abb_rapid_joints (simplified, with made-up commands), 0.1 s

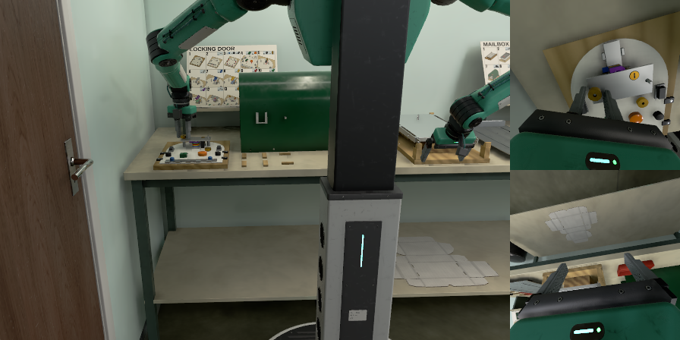R joints -17 75 -70 130 -41 -59 108, 200 -342 94, 59 0 -81, 0 100 0, 110. L joints 52 47 -72 50 77 -65 158, 637 537 71, 0 0 -100, -41 -91 0, 33. Torso joints 901. Base. Camera -1178 272 532, 95 -1 -32, -2 -100 -1
T_ROB_R: MoveAbsJ [-17.0,74.8,-70.2,130.4,-40.6,-58.9,107.8], v10, fine, tool0;
T_ROB_R: g_MoveTo 110.0;
T_ROB_L: MoveAbsJ [51.9,46.9,-72.2,50.2,77.2,-65.5,158.0], v10, fine, tool0;
T_ROB_L: g_MoveTo 33.3;
Set_torso [901.0];
Set_base [0.0,0.0,0.0];

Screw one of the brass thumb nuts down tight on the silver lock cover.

T_ROB_L: MoveAbsJ [51.9,46.9,-72.2,50.1,77.2,-65.5,157.7], v10, fine, tool0;
Set_base [0.0,-0.1,0.0];
